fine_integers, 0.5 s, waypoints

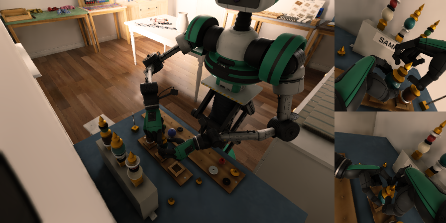R 494 15 133, -15 21 -97, 72 69 4, 20, tips 17 22 106, 17 71 108, 6 44 74, -10 40 66, -21 39 60. L 496 19 95, 31 -89 -33, -94 -33 1, 38, tips 15 -16 125, 23 -69 125, 7 -69 125, -10 -43 56, -22 -42 51. Base. Camera 797 381 702, -50 -56 -66, -75 66 1
49417,1544,13319,-11325,-26788,-2010,2043,1674,2222,10602,1669,7149,10759,643,4381,7419,-965,4035,6593,-2101,3911,5958,49603,1868,9489,17406,-12250,12203,3835,1505,-1588,12468,2278,-6944,12504,670,-6903,12468,-979,-4299,5597,-2180,-4167,5092,0,0,0

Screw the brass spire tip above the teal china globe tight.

49355,1481,13088,-11393,-26740,-1961,1087,1774,2720,10602,1795,6192,10762,644,4383,7430,-971,4028,6573,-2075,3915,5972,49565,1880,9575,17402,-12240,12206,2338,1861,-4789,11669,2085,-5171,11987,638,-5516,11940,-990,-4322,5591,-2111,-4087,5158,15,6,-3
